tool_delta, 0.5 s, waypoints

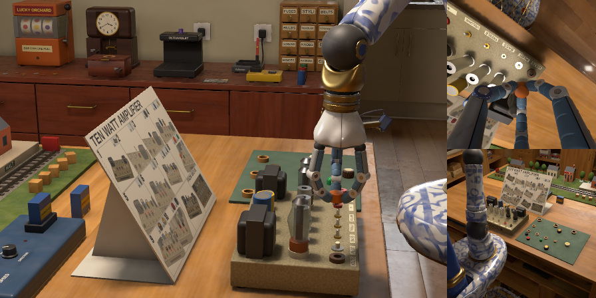R 195 426 1126, 0 100 0, -11 0 -99, 18, tips 0 -16 146, 15 9 146, -15 9 146. Base. Camera 594, 0 30 96, 100 0 0

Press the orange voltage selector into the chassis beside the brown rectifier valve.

R508531570499500500485t500521488i472482479m526486482 B500500501
